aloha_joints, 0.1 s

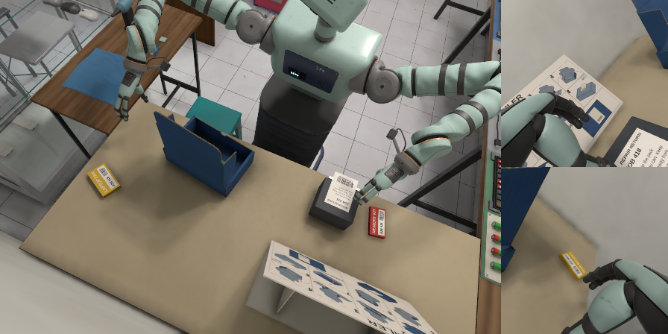R joints 59 107 -40 111 102 -59 55, 538 -404 131, 9 8 -99, 99 -7 8, 79, tips 13 -6 104, 18 85 105, 3 85 105. L joints 51 128 -35 132 115 -25 31, 465 300 170, 21 -22 -95, -93 25 -26, 53, tips 13 -7 104, 18 -72 106, 3 -72 105. Torso joints 154. Base. Camera 928 129 905, -45 -15 -88, -47 88 9
[0.888, 2.241, -0.605, 2.300, 2.000, -0.429, 0.546, 0.66, 0.013, -0.007, 0.104, 0.018, -0.072, 0.106, 0.003, -0.072, 0.105, 1.034, 1.875, -0.704, 1.942, 1.779, -1.021, 0.958, 0.98, 0.013, -0.006, 0.104, 0.018, 0.085, 0.105, 0.003, 0.085, 0.105, 0.154, 0.000, 0.000, 0.000]

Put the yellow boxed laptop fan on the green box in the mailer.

[0.876, 2.233, -0.604, 2.300, 1.985, -0.425, 0.551, 0.65, 0.012, -0.007, 0.104, 0.018, -0.073, 0.105, 0.003, -0.072, 0.105, 1.031, 1.866, -0.708, 1.938, 1.773, -1.022, 0.958, 0.98, 0.013, -0.006, 0.105, 0.018, 0.086, 0.105, 0.003, 0.085, 0.105, 0.156, 0.000, 0.000, 0.000]
